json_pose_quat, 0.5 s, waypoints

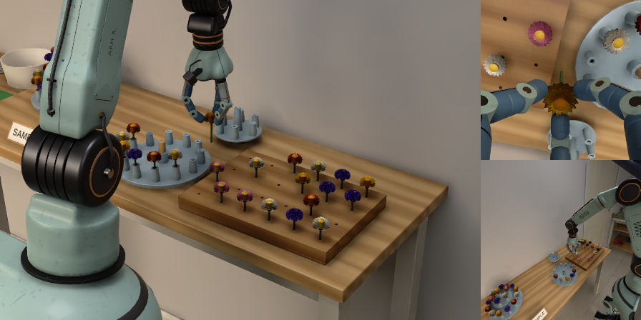R 403 70 1007, 0 -2 -100, 27 96 -1, 27, tips 0 -22 147, 18 11 147, -19 10 146. Base. Camera -748 -852 1713, 70 52 -48, 59 -81 -1
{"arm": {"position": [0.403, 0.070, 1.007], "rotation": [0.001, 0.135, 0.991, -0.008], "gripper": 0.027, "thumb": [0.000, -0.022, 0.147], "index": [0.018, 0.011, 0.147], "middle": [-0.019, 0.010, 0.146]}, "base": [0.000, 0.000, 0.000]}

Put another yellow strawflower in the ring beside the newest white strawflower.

{"arm": {"position": [0.395, 0.118, 0.975], "rotation": [0.003, 0.224, 0.975, -0.002], "gripper": 0.012, "thumb": [0.000, -0.018, 0.145], "index": [0.012, 0.007, 0.144], "middle": [-0.014, 0.007, 0.144]}}
